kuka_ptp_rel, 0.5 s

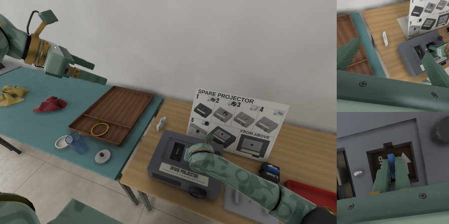R joints 48 12 -79 95 49 -103 -71, 447 2 92, 47 1 -88, 2 -100 0, 9. L joints 7 67 33 124 123 -98 -154, 418 376 458, 63 -41 -65, -54 -84 1, 110. Torso joints 390. Base. Camera 126 28 670, 67 24 -70, 34 -94 0

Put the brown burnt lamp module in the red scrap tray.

R: PTP_REL {A1 2.68, A2 0.06, A3 5.26, A4 8.43, A5 10.75, A6 -14.51, A7 5.16}
R: GRIP(0.0)
L: PTP_REL {A1 -0.03, A2 -0.02, A3 0.06, A4 0.03, A5 0.01, A6 -0.03, A7 0.03}
